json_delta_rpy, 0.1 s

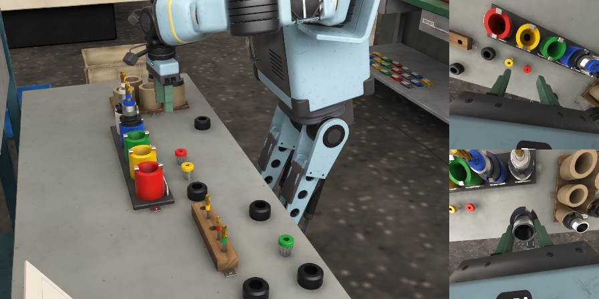R 359 -89 218, 1 0 -100, 12 -99 0, 40. L 419 163 203, 0 -1 -100, 13 -99 1, 54. Base. Camera 652 1359 727, -27 -83 -48, -95 31 0

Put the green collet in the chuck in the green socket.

{"right": {"position": {"x": 5.5, "y": 14.6, "z": -0.3}, "rotation": {"roll": 0.0, "pitch": 0.0, "yaw": 2.0}, "grip": 0.28}, "left": {"position": {"x": -8.2, "y": 21.5, "z": -6.8}, "rotation": {"roll": 0.0, "pitch": 0.0, "yaw": 1.1}}}
